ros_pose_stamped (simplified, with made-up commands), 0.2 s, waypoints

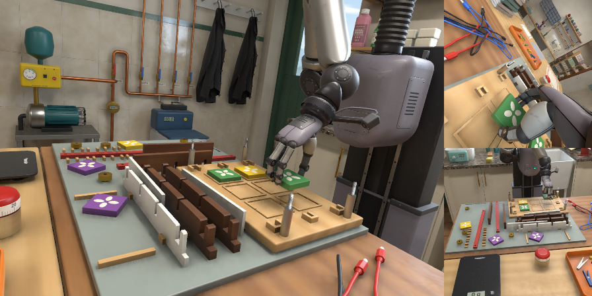R 380 61 86, -1 -8 -100, 100 6 -1, 52, tips 14 8 104, 18 73 106, 3 72 106, -9 34 55. Base. Camera 786 424 261, -55 -80 -25, -84 54 12
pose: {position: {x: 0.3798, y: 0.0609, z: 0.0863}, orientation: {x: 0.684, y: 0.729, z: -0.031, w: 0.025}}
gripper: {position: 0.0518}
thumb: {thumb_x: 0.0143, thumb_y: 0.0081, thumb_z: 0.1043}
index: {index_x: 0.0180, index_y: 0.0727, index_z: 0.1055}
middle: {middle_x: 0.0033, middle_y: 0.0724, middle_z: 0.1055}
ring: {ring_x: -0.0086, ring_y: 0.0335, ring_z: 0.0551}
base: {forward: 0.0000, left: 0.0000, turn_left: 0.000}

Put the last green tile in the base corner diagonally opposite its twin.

pose: {position: {x: 0.3449, y: 0.0657, z: 0.0533}, orientation: {x: 0.699, y: 0.713, z: -0.037, w: 0.026}}
gripper: {position: 0.0371}
thumb: {thumb_x: 0.0142, thumb_y: 0.0177, thumb_z: 0.1036}
index: {index_x: 0.0176, index_y: 0.0682, index_z: 0.1057}
middle: {middle_x: 0.0033, middle_y: 0.0682, middle_z: 0.1053}
ring: {ring_x: -0.0086, ring_y: 0.0336, ring_z: 0.0550}
base: {forward: 0.0002, left: 0.0000, turn_left: 0.000}
